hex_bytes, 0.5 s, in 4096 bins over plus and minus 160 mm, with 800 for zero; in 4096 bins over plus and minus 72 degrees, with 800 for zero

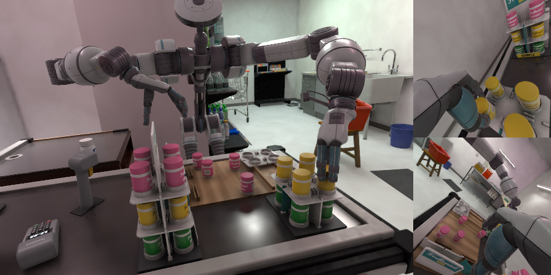R -167 187 839, 15 98 -15, 99 -14 9, 119, tips 21 -14 152, 30 130 154, 6 130 155. L 308 311 579, 0 100 -1, 48 1 88, 38, tips 21 -29 153, 30 -88 154, 5 -86 154. Camera 469, -2 31 95, 100 7 0

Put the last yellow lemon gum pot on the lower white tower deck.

97F74F8098428CE7B5000800800800800800800800800800800800800800800800CEE800800800800800800800800800
